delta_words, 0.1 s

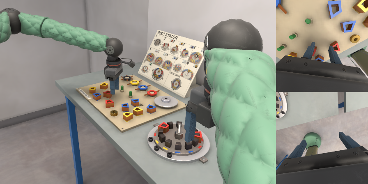R 150 313 382, 0 100 0, 57 0 -82, 110. L -105 513 1077, 0 100 0, -27 0 -96, 46. Camera 1437, 1 44 90, 100 -2 0

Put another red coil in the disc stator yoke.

R right 0 tipaway 0 L left 32 down 1 away 38 cw 9
